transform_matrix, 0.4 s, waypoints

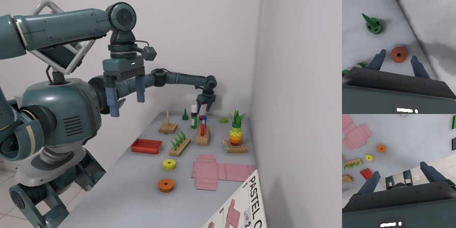R 403 -107 358, 0 0 -100, 0 -100 0, 110. L 376 701 60, -27 20 -94, 58 81 1, 69. Base. Camera 730 -563 535, -39 85 -35, 92 40 -3
right matrix: 1.000 -0.002 0.000 0.403 -0.002 -1.000 0.001 -0.107 0.000 -0.001 -1.000 0.358; gripper: 0.110
left matrix: -0.766 0.583 -0.273 0.376 0.545 0.813 0.205 0.701 0.341 0.008 -0.940 0.060; gripper: 0.069
base: 0.000 0.000 0.000

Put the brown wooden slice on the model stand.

left matrix: -0.768 0.582 -0.266 0.378 0.543 0.813 0.210 0.702 0.339 0.016 -0.941 0.020
